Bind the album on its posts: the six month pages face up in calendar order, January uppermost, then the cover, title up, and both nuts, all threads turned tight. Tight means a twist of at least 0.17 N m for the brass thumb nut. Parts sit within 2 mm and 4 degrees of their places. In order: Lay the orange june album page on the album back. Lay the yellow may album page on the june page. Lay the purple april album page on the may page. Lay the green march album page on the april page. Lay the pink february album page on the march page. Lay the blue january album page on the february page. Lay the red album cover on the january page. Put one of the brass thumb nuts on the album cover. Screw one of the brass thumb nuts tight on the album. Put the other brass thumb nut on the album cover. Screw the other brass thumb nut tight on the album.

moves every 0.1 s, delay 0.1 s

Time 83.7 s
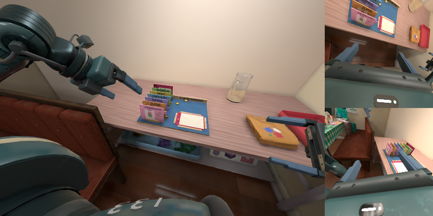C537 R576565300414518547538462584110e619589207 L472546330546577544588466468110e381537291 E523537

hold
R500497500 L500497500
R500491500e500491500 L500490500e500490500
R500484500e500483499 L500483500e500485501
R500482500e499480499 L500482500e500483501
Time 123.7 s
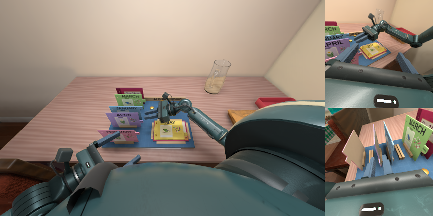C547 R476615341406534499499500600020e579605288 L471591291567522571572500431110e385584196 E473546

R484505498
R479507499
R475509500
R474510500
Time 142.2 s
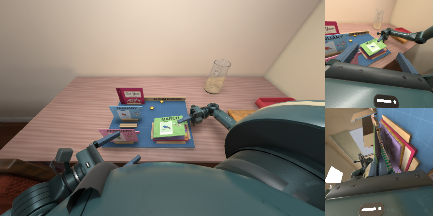C547 R521625337407514466515599500003e592598287 L471591291567522571572500431110e385584196 E473546

hold
hold
hold
R500499500
hold
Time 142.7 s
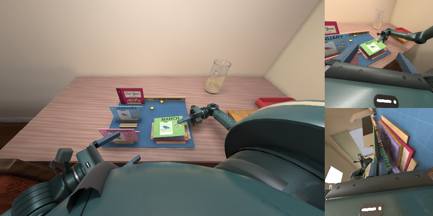C547 R521626337407514466515599500003e592598287 L471591291567522571572500431110e385584196 E473546

R500498501
R500498501
hold
R501501500
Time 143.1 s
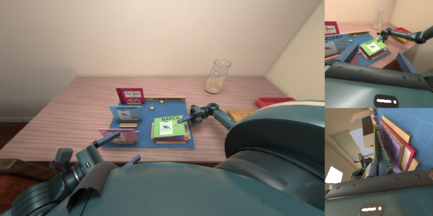C547 R521625338407514466515599500003e592598287 L471591291567522571572500431110e385584196 E473546

R501502500
R500502500
hold
hold
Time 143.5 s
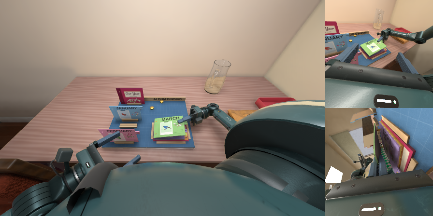C547 R522626338407514466515599500003e592598287 L471591291567522571572500431110e385584196 E473546

hold
hold
R500499500
R500498500
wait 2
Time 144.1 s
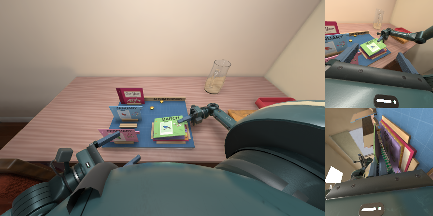C547 R522625338407514466515599500003e592598287 L471591291567522571572500431110e385584196 E473546

R500501500
R500502500
hold
R500501500
hold
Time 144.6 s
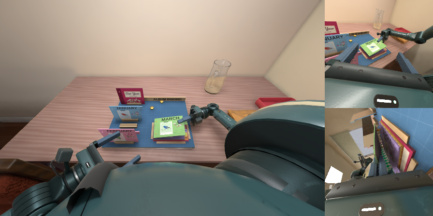C547 R522626338407514466515599500003e592598287 L471591291567522571572500431110e385584196 E473546

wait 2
R500500500500500500540
R500500500500500500540
R500500500500500500540
R500500500500500500532
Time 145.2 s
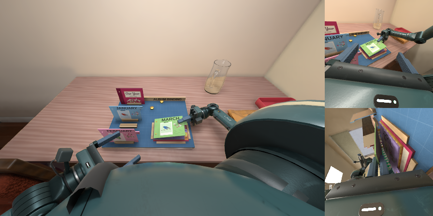C547 R522626338407514466515599500012e592598287 L471591291567522571572500431110e385584196 E473546

hold
hold
hold
hold
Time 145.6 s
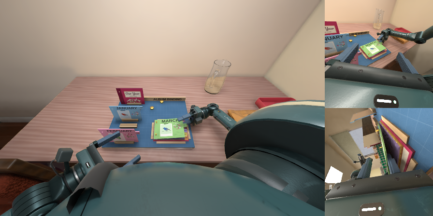C547 R522626338407514466515599500044e592598287 L471591291567522571572500431110e385584196 E473546

R502500501
R506500502
R513500505
R520500507
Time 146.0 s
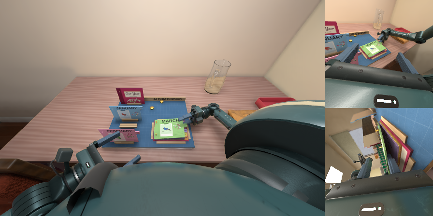C547 R523626338407514466515599500044e592598288 L471591291567522571572500431110e385584196 E473546

R524498509
R525496509501500500500
R520491507505500500500e505495502
R511484503510499501500
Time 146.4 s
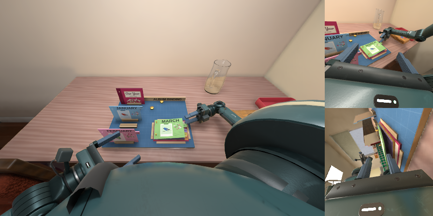C547 R534624342407515466515599503044e595595290 L471591291567522571572500431110e385584196 E473546

R500480499514499501492
R490480495517499501500
R483483492518499501500
R478485490519498502492
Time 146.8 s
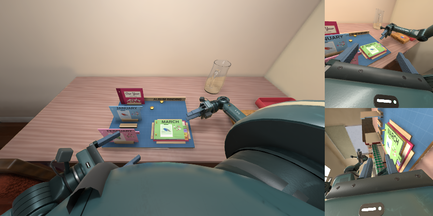C547 R532617341407521468514596523036e597594287 L471591291567522571572500431110e385584196 E473546

R476487490519498502500
R476487490519499502492
R477486489518499501500
R477487489518499501500
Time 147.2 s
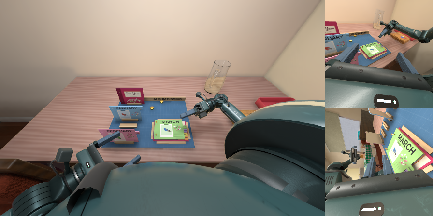C547 R521610336408527473510585552020e599595281 L471591291567522571572500431110e385584196 E473546

R476488489519498502500
R475491489519498502500
R475496489519499501500
R474501488519499501500e490511489
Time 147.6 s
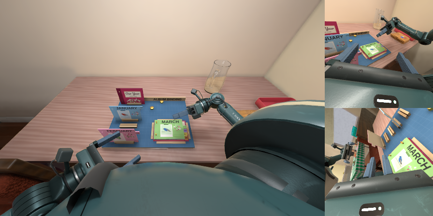C547 R510607332408532479507567574020e597598278 L471591291567522571572500431110e385584196 E473546

R473505487519498502500
R472506487518498502500
R473507488518499501500
R472507487519499501500
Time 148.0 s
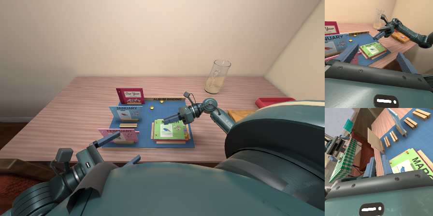C547 R500608327407534485504548588020e593602275 L471591291567522571572500431110e385584196 E473546

R472507487519499502500
R472507487519498502500
R473507487519498501500
R473506488518499501500
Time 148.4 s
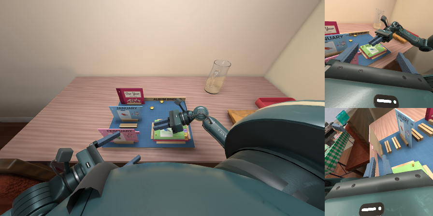C547 R488611321407535493501522598020e588606270 L471591291567522571572500431110e385584196 E473546

R475506489515499501500
R478506492511499501500e485508493
R484504495507500500500
R490503498503500500500
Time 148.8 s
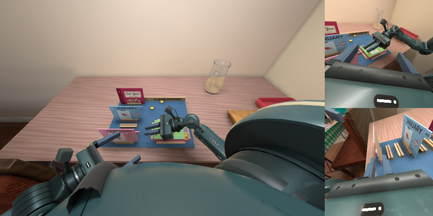C547 R478614317406534499499501600020e582610266 L471591291567522571572500431110e385584196 E473546

R495502499
hold
hold
hold
R496501500
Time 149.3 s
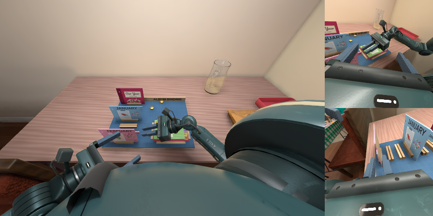C547 R476614317406534499499500600020e581610266 L471591291567522571572500431110e385584196 E473546

R491503499
R484506499
R479508499
R475508500
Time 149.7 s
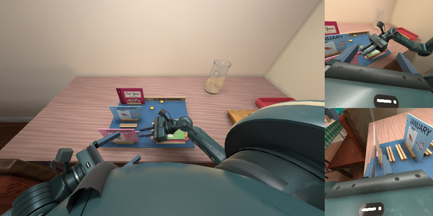C547 R470617316406534499499500600020e576612268 L471591291567522571572500431110e385584196 E473546

R474509500
R479508500
R485506499
hold
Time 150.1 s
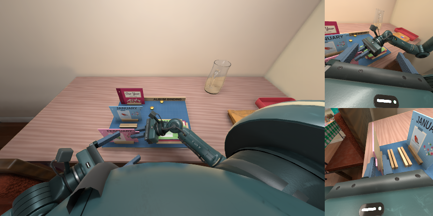C547 R461620316406534499499500600020e569614269 L471591291567522571572500431110e385584196 E473546

R498501500
hold
R500500500500500500492
R500500500
R500500500500500500492
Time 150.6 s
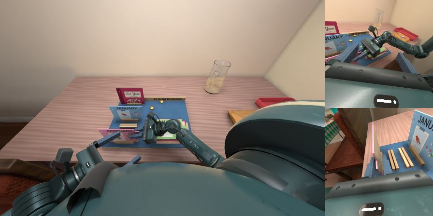C547 R461620316406534499499500600015e568614269 L471591291567522571572500431110e385584196 E473546

R500500500500500500495
hold
R500500500500500500497
hold
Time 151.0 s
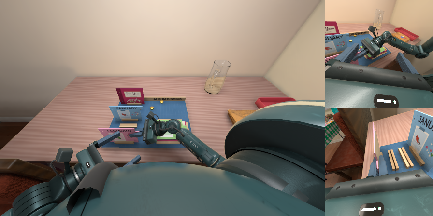C547 R461620316406534499499500600003e568614269 L471591291567522571572500431110e385584196 E473546

hold
R501496500
R502490500
R505480500e500500503
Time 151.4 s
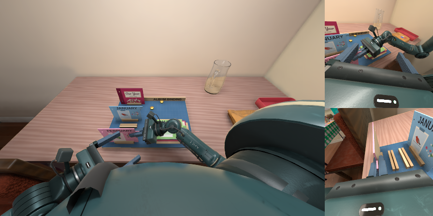C547 R461618316406534499499500600003e569614269 L471591291567522571572500431110e385584196 E473546

R507472501498500500500
R512471501493500500500
R519476503489501499500
R525487506485501499500
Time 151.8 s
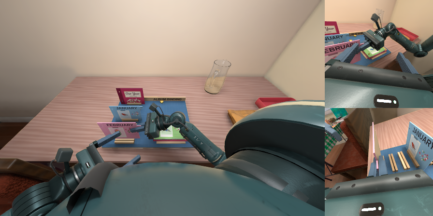C547 R465608317406535497499507600003e569613272 L471591291567522571572500431110e385584196 E473546

R529496509483501499500
R531503511481501499500
R531505511481501499500e514494502
R531505512481501498500e512495502
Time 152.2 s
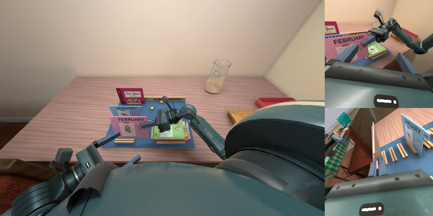C547 R478607321407535490502532595003e576611274 L471591291567522571572500431110e385584196 E473546

R531505512481501498500
R532506512481501498500
R532506512481502499500
R531505511481502499500
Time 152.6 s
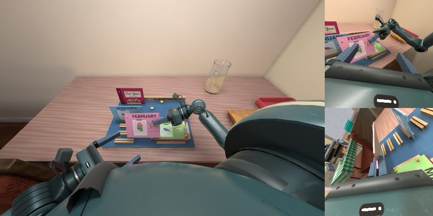C547 R493609326407533481505559580003e583607276 L471591291567522571572500431110e385584196 E473546

R531505511481501498500
R532505512481501498500
R531505512482501499500
R528505511481501499500e506494506
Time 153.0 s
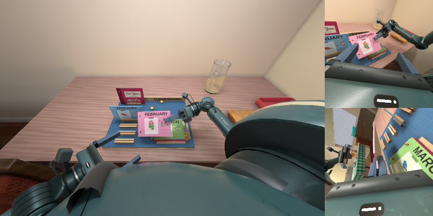C547 R506611331408529475508579561003e588604278 L471591291567522571572500431110e385584196 E473546

R524505509481501498500e504495507
R519506507481501498500
R515507505481501498500
R513508504481502498500
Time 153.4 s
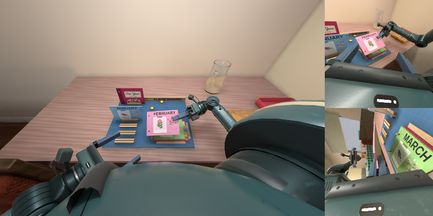C547 R514614334408524469511591539003e590602281 L471591291567522571572500431110e385584196 E473546

R513508504482502498500
R513508504482501499500
R511507504482501499500
R509509504485501499500
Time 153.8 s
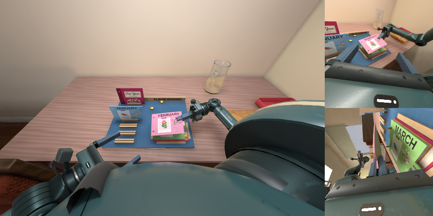C547 R520617336408516465514599509003e590601284 L471591291567522571572500431110e385584196 E473546

R507510503490501499500
R503510501495500499500
R501510500
R500508500500500500500
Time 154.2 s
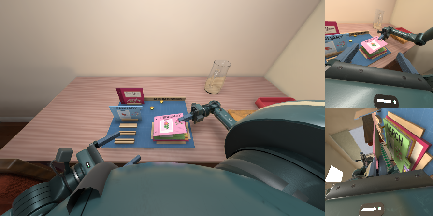C547 R522621337408514464515599500003e590601285 L471591291567522571572500431110e385584196 E473546

R500504500
hold
R500501500
hold
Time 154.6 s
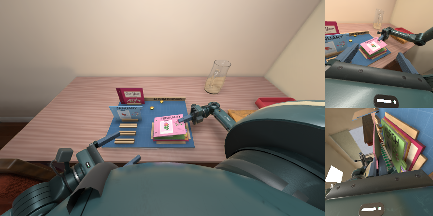C547 R522623337408514464515599500003e589601285 L471591291567522571572500431110e385584196 E473546

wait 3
R500501501
R499502501
R499503500
R500504500
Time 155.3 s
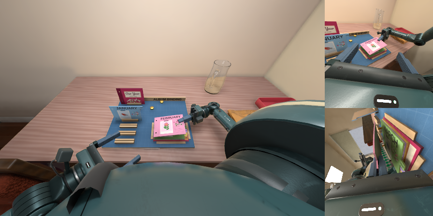C547 R522623337408514465515599500003e589601285 L471591291567522571572500431110e385584196 E473546

R500505500
R500506500
R500505500
R500504500
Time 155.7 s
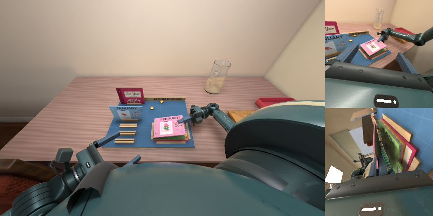C547 R522625337408514465515599500003e588601286 L471591291567522571572500431110e385584196 E473546

hold
R500501500
R500501500
hold
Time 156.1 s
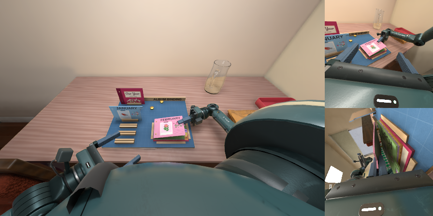C547 R522626337408514465515599500003e588602286 L471591291567522571572500431110e385584196 E473546

hold
R500500500500500500535
hold
hold
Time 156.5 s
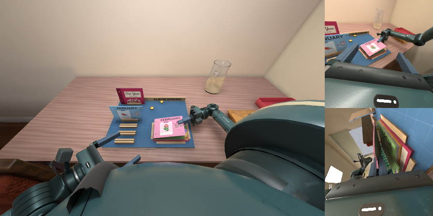C547 R522627337408514465515599500008e588602286 L471591291567522571572500431110e385584196 E473546

hold
hold
hold
hold
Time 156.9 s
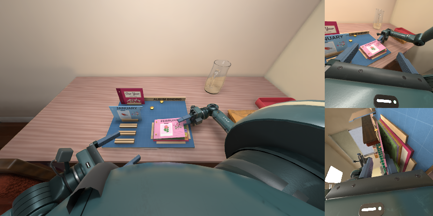C547 R522627337408514465515599500038e588602286 L471591291567522571572500431110e385584196 E473546

R504500501
R509500503
R516500506
R522499509
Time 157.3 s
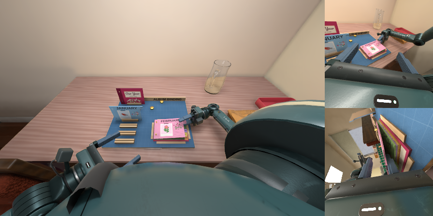C547 R523627338408514465515599500038e588601286 L471591291567522571572500431110e385584196 E473546

R525497510501500500500
R523495509503500500500e504495506
R516488506507499501500
R506481504511499501492
